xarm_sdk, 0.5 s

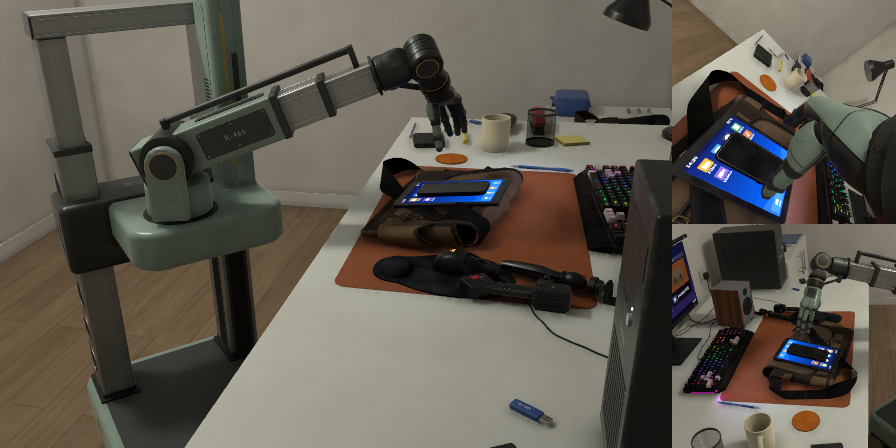R 258 563 162, 12 13 -98, -61 79 3, 96, tips 15 -12 123, 21 104 125, 4 106 125, -13 107 122. Camera 1449 -370 602, -81 44 -39, 49 87 -4
arm.set_servo_cartesian([258.1, 563.0, 161.8, 178.2, 10.3, -142.7])
arm.set_gripper_position(850)
arm.move_thumb(14.8, -12.3, 122.9)
arm.move_index(21.4, 103.8, 124.9)
arm.move_middle(3.8, 106.5, 125.5)
arm.move_ring(-12.8, 107.0, 121.6)

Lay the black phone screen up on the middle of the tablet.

finish()
